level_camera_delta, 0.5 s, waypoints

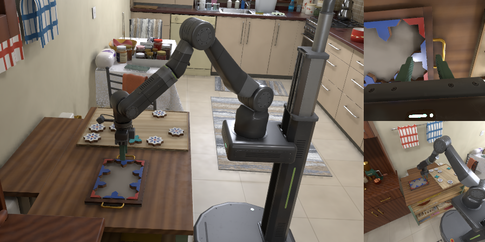R -194 734 1168, 0 100 0, -1 0 100, 45. Base. Camera 787, 2 44 90, 100 -5 0

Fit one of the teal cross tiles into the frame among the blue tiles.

R471488691500487500515
